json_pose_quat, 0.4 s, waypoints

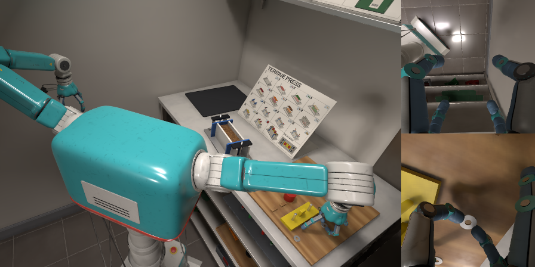R 207 -669 25, 0 1 -100, -88 -48 -1, 18, tips 0 -16 111, 87 0 116, 0 16 111, -86 0 116. L 250 504 189, 0 0 -100, -7 100 0, 89, tips 0 51 123, 51 0 123, 0 -51 123, -51 0 123. Base. Camera -441 -366 831, 74 25 -62, 36 -93 6
{"right": {"position": [0.207, -0.669, 0.025], "rotation": [0.004, -0.859, 0.511, 0.000], "gripper": 0.018, "thumb": [0.000, -0.016, 0.111], "index": [0.087, 0.000, 0.116], "middle": [0.000, 0.016, 0.111], "ring": [-0.086, 0.000, 0.116]}, "left": {"position": [0.250, 0.504, 0.189], "rotation": [0.001, 0.035, -0.999, -0.002], "gripper": 0.089, "thumb": [0.000, 0.051, 0.123], "index": [0.051, 0.000, 0.123], "middle": [0.000, -0.051, 0.123], "ring": [-0.051, 0.000, 0.123]}, "base": [0.000, 0.000, 0.000]}

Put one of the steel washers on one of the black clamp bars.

{"right": {"position": [0.233, -0.633, 0.085], "gripper": 0.002, "thumb": [0.000, -0.013, 0.109], "index": [0.080, 0.000, 0.119], "middle": [0.000, 0.010, 0.108], "ring": [-0.079, 0.000, 0.120]}, "left": {"gripper": 0.090, "thumb": [0.000, 0.052, 0.123], "index": [0.052, 0.000, 0.123], "middle": [0.000, -0.052, 0.123], "ring": [-0.052, 0.000, 0.123]}}
